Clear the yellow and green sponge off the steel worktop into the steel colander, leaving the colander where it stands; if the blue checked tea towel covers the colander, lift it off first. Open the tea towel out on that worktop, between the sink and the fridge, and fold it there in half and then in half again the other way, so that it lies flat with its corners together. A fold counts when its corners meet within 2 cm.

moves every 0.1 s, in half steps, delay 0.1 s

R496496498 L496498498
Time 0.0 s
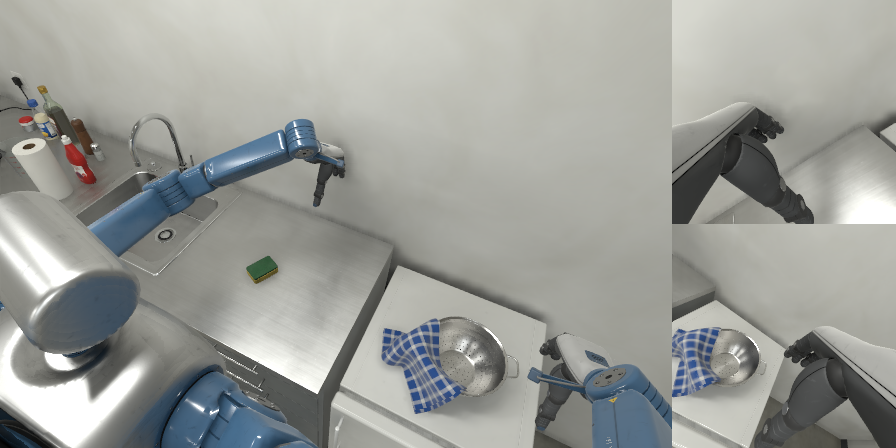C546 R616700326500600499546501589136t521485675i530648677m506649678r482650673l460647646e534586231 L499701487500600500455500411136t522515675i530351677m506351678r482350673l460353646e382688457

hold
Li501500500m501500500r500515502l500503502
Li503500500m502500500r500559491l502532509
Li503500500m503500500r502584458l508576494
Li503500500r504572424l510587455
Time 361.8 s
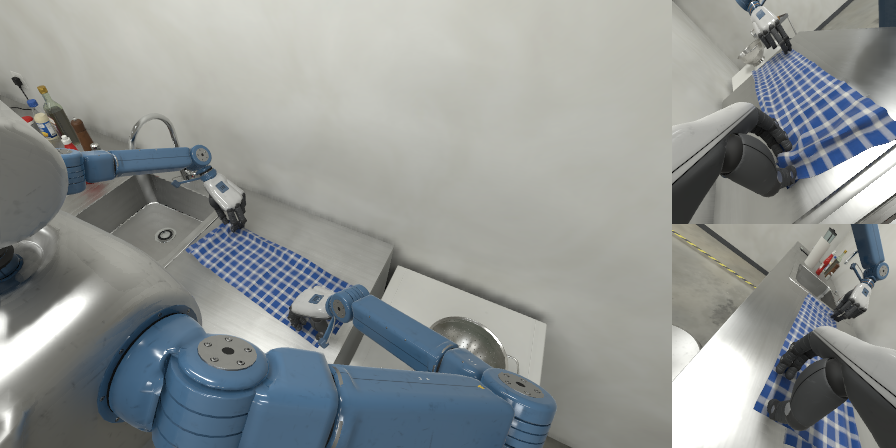C546 R487770393500600500419501558047t522531676i534599678m509600678r486557594l470555585e573663300 L404768507501600500417501556028t521452676i533403677m509403677r486442592l469444583e319663450

R496516498i500495500m500495500
R496516498502500504500i500495500m500495500
R496516498i500495500m500495500
Rt500501501i500494500m500495500
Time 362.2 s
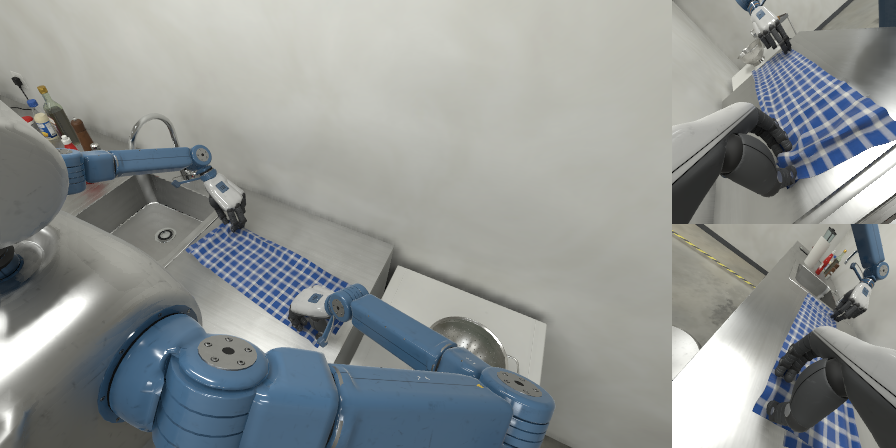C546 R486770393500600499419500559045t522527676i534593678m509594678r486557594l470555585e573663300 L404768507501600500417501556028t521452676i533403677m509403677r486442592l469444583e319663450

R498516496502500502500i500494500m500495500
R498516496t500502500i500494500m500495500
R496516496i500494500m500495500
R496516496i500494500m500495500
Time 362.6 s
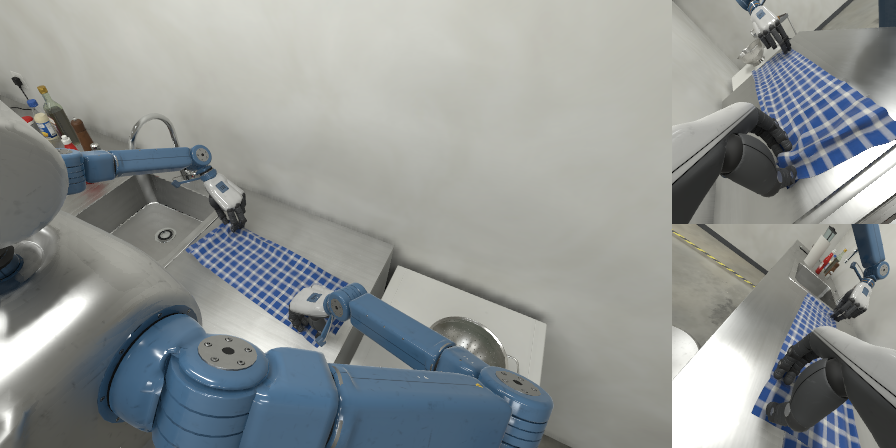C546 R485770394501600500419501559040t521525677i534586678m509587678r486557594l470555585e573664301 L404768507501600500417501556028t521452676i533403677m509403677r486442592l469444583e319663450

R498516496i500494500m500495500
R498516496i500493500m500494500
Ri500493499m500494499
R500516494i500492499m500494499
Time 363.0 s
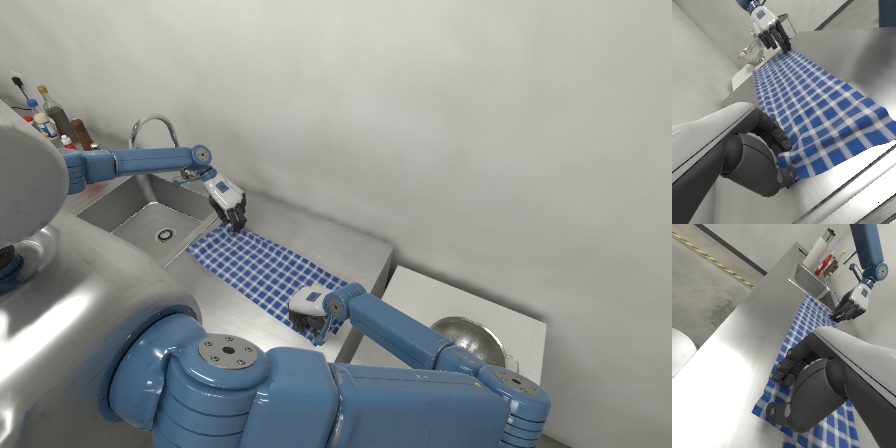C546 R484770395500600500419500559034t521526676i534580679m509582678r486557594l470555585e572664301 L404768507501600500417501556028t521452676i533403677m509403677r486442592l469444583e319663450

R500516494t500502500i500493499m500494500
R498516496i499494499
R498516496i499494499m500495500
Rm500494500
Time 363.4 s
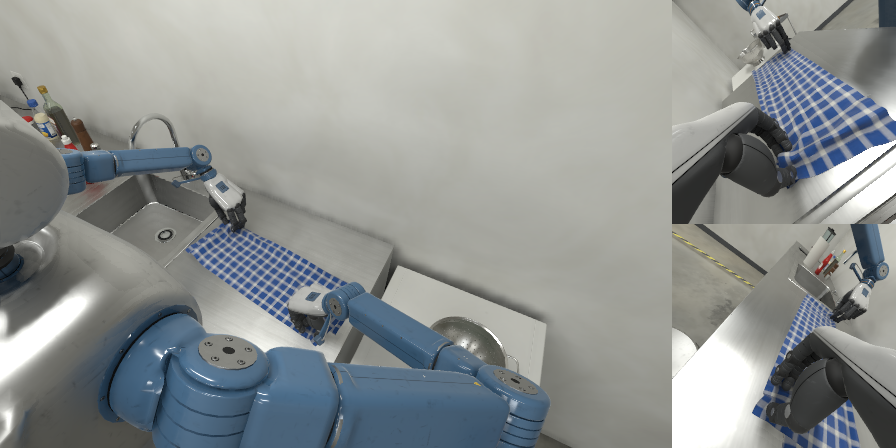C546 R484770395501600500419501559026t521525676i534572678m509575678r486557594l470555585e572665302 L404768507501600500417501556028t521452676i533403677m509403677r486442592l469444583e319663450

hold
Rt501514499i499498499m500498498r500500499
Rt502527496i498492497m499493495r500500496l501501497
Rt503539492i496487495m499488493l501501496
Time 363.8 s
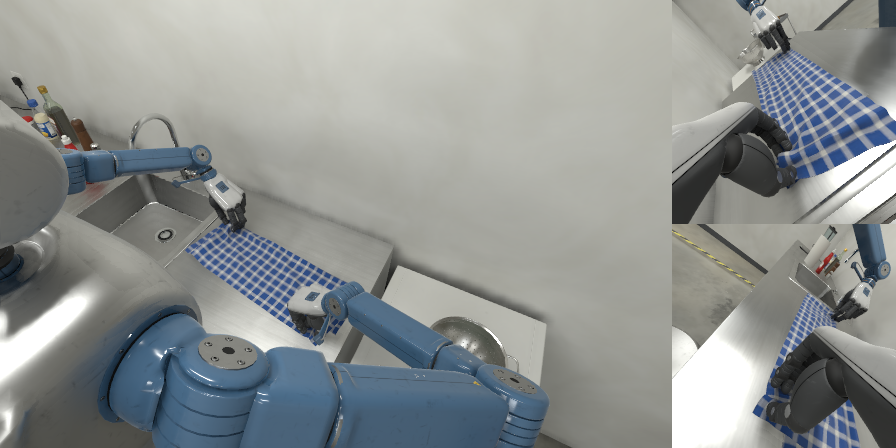C546 R484770395501600499419501559013t521534676i533567676m509570676r486557593l470555584e572665302 L404768507501600500417501556028t521452676i533403677m509403677r486442592l469444583e319663450

Rt503535491i496487495m498487494r500500496
Rt503526492m499488495r500500496l501501496
Rt503527491i497490495r500500496
Rr500501496l501501497
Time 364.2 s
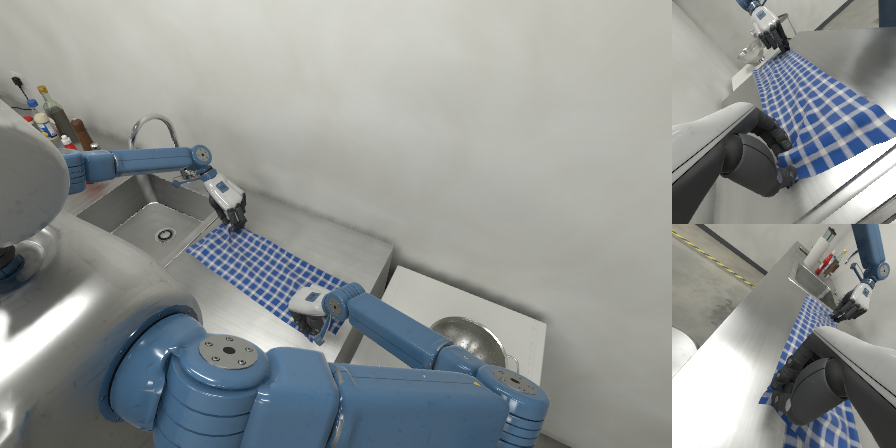C546 R484771395500600500419500559000t521547674i532565676m505562673r486557588l470557579e572665302 L404768507501600500417501556028t522452676i533403677m509403677r486442592l469444583e319663450

Rt504525492r500501496l500501497
Rr500501496l500501497
R500508494r499501496l500501497
R498496494t503525492r499501496l500501497
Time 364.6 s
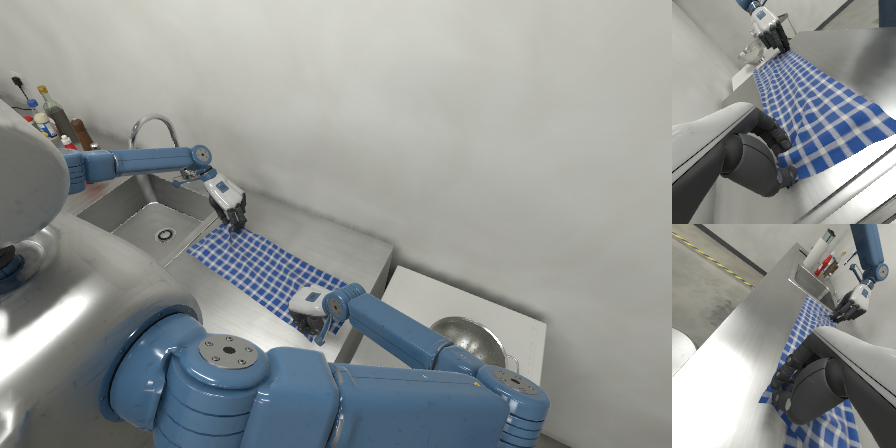C546 R484771395500600500419499559000t521548674i532565676m505562674r486558583l470558575e572665301 L404768507501600500417501556028t522452676i533403677m509403677r486442592l469444583e319663450

R498478496r499501497
R500462498r500502498l500501498
R502450500
R506448508t504522492r500502499e510472510
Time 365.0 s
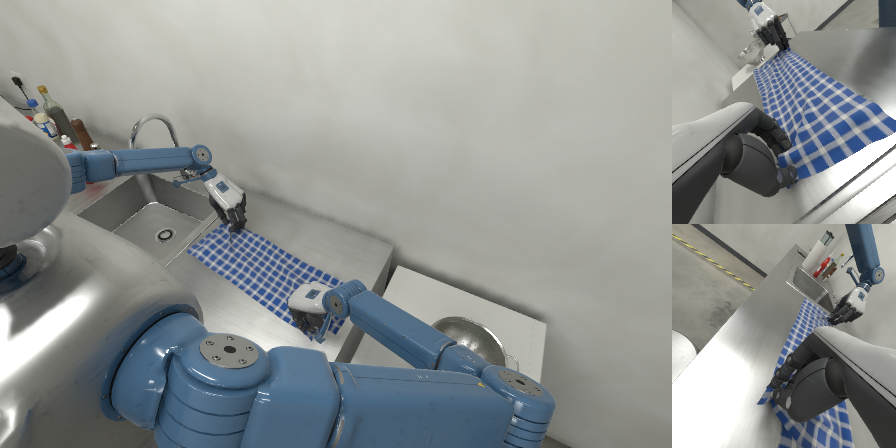C546 R484764395499600501419499559000t520553673i533567677m505562674r486560580l469560572e574662300 L404768507501600500417501556028t522452676i533402677m509403677r486442592l469444583e319663450

R509446518
R515444527t504517493m502494496
R519444531
R517454527
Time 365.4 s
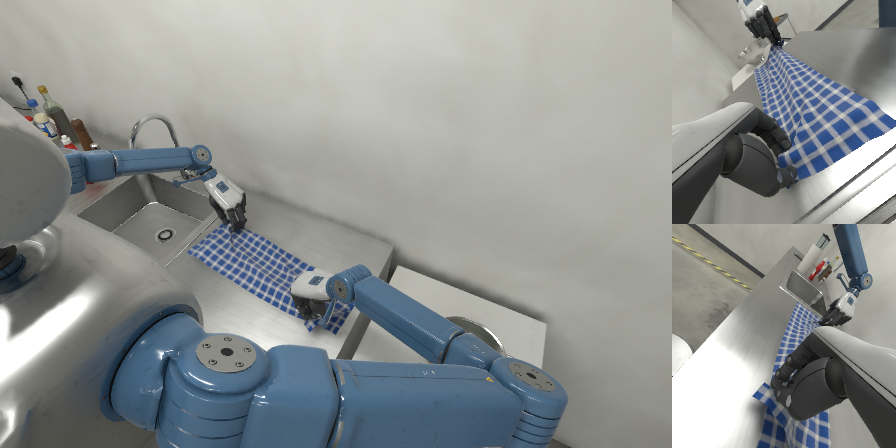C546 R487754399499600501419499559000t521557672i533566677m505561674r486561579l469560572e575657301 L404768507501600500417501556028t522452676i533402677m509403677r486442592l469444583e319663450

R513468519
R506482510
hold
hold
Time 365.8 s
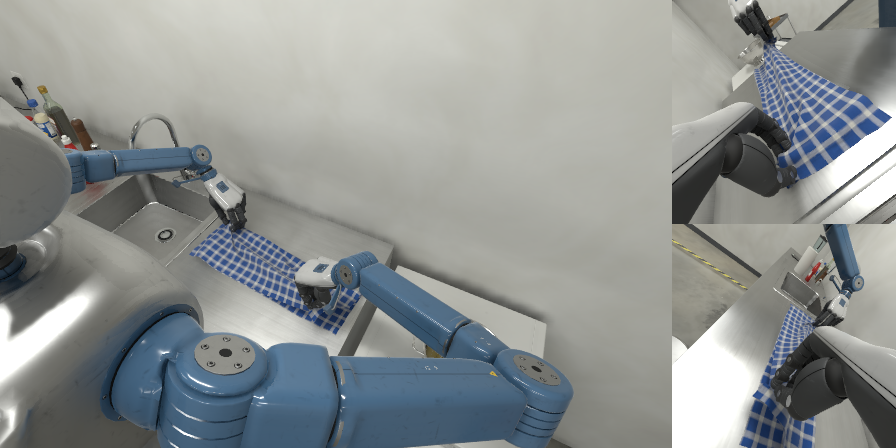C546 R489748403499600500419499559000t521557672i533566677m505561674r486561579l469560572e576654303 L404768507501600500417501556028t522452676i533402677m509403677r486442592l469444583e319663450

hold
hold
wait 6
R508490508
R517478521
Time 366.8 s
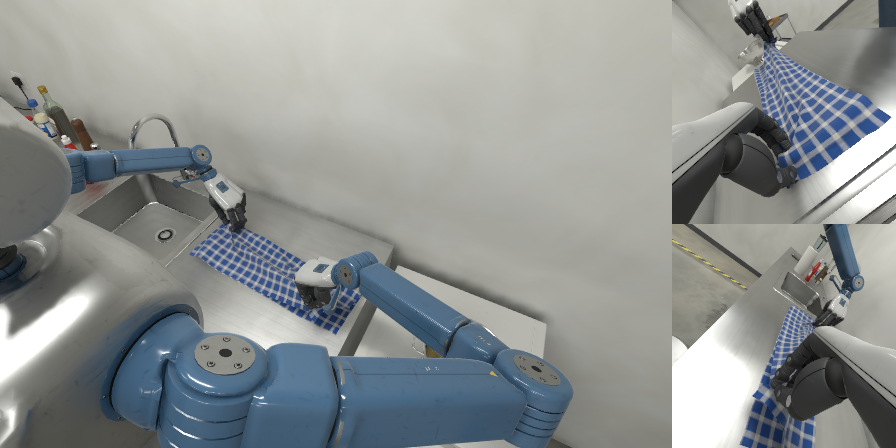C546 R489748403499600500419499559000t521557672i533566677m505561674r486561579l469560572e576654303 L404768507501600500417501556028t522452676i533402677m509403677r486442592l469444583e319663450

R528464535
R534456542
R538450548
R540450550e502478532
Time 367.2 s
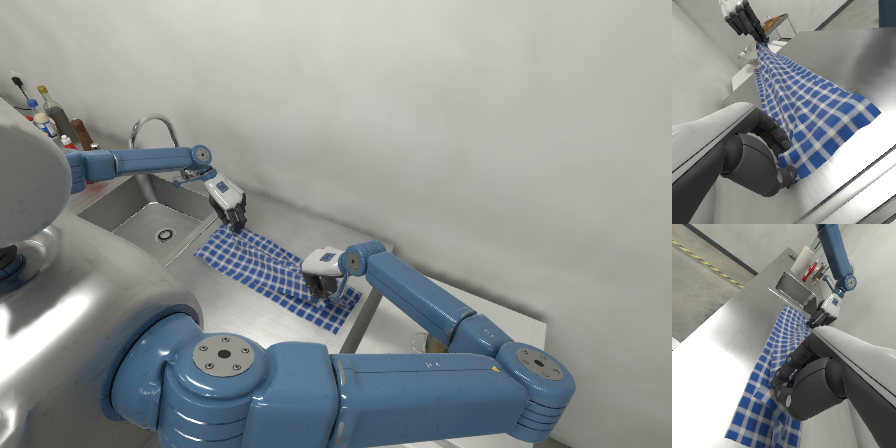C546 R496740411499600500419499559000t521557672i533566677m505561674r486561579l469560572e577650306 L404768507501600500417501556028t522452676i533402677m509403677r486442592l469444583e319663450

R541452552e502478532
R543456552
R545464554
R547472558
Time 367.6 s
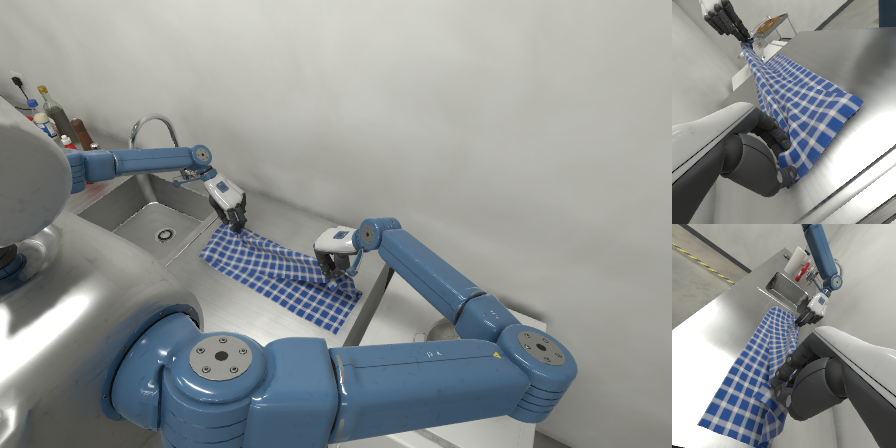C546 R505731423499600500419499559000t521557672i533566677m505561674r486561579l469560572e577646312 L404768507501600500417501556029t522452676i533402678m509403677r486442592l469444583e319663450

R547482560
R551490560e488500549
R549496562
R549498562
